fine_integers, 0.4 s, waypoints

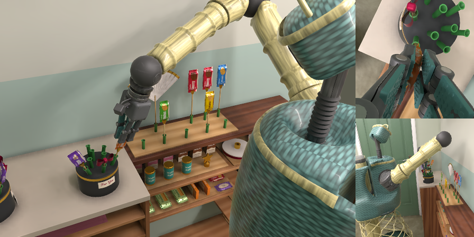R 555 137 200, 24 19 -95, 97 -16 21, 11. Camera -127 655 815, 56 -62 -54, -73 -68 4
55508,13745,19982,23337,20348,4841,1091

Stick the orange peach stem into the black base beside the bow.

55525,13740,19972,23334,20349,4889,3607
